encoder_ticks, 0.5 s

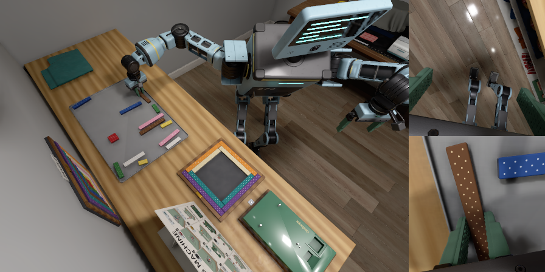R joints 117 135 -95 85 95 -81 -94, 39 -760 20, 0 1 -100, 70 -72 -1, 21. L joints 156 37 -92 95 -61 105 -118, 478 182 295, 0 0 -100, 0 -100 0, 110. Torso joints 322. Base. Camera 925 -419 948, -53 3 -85, 2 100 3
3375,3579,965,3017,3132,1122,977,21,3825,2468,998,3131,1352,3242,701,110,322,0,0,2048

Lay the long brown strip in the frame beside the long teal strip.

3357,3583,999,3026,3142,1101,983,13,3825,2468,998,3131,1352,3242,701,110,322,0,0,2048
